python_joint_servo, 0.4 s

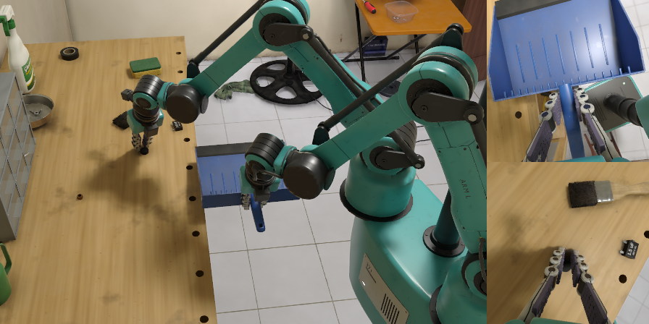R joints 41 46 139 -16 72 43, 482 -654 902, 6 -40 -92, -99 -15 0, 13. L joints -53 31 144 17 76 128, 296 -298 938, -8 -37 -93, -97 23 -1, 20. Torso joints 193. Camera 705 594 1933, -29 -69 -66, -93 38 2
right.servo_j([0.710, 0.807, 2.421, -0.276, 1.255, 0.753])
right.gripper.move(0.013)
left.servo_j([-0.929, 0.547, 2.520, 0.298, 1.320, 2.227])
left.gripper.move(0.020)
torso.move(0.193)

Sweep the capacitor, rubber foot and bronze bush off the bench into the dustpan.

right.servo_j([0.601, 0.711, 2.526, -0.288, 1.312, 0.857])
left.servo_j([-1.027, 0.749, 2.752, 0.265, 1.282, 2.376])
left.gripper.move(0.000)
